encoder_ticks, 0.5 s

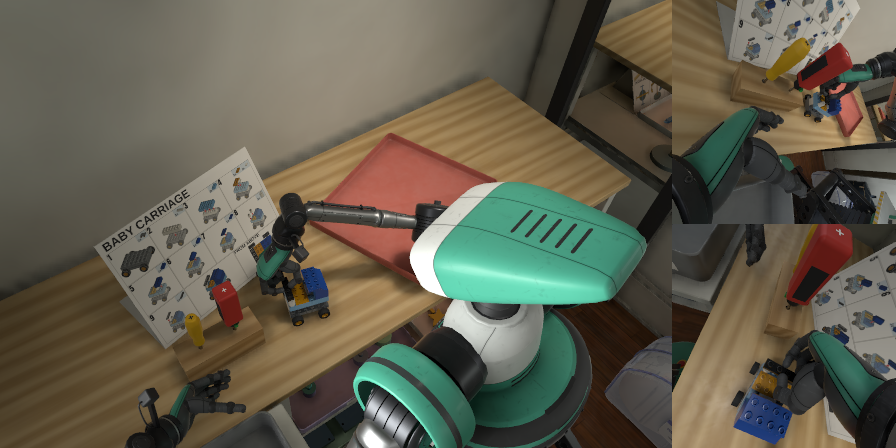R joints 69 3 -55 76 60 -92 -1, 487 96 100, -28 -20 -94, 42 85 -31, 4, tips 17 33 107, 18 59 108, 6 45 63, -10 43 56, -22 42 51. L joints 1 47 25 93 109 -99 22, 375 345 121, -41 -87 -27, -85 27 45, 96, tips 15 12 123, 21 -106 124, 4 -106 125, -13 -107 122, -28 -104 102. Torso joints 217. Base. Camera -112 535 1225, 45 -45 -77, -71 -70 0
2829,2077,1427,2911,2729,1004,2032,4,17,33,107,18,59,108,6,45,63,-10,43,56,-22,42,51,2057,2579,2335,3103,3285,926,2302,96,15,12,123,21,-106,124,4,-106,125,-13,-107,122,-28,-104,102,217,0,0,2048

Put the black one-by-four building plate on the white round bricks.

2829,2077,1421,2902,2725,1005,2021,0,18,40,103,20,52,104,6,45,63,-10,44,55,-21,41,51,2057,2579,2335,3103,3285,926,2302,96,15,12,123,21,-106,124,4,-106,125,-13,-107,122,-28,-104,102,217,0,0,2048
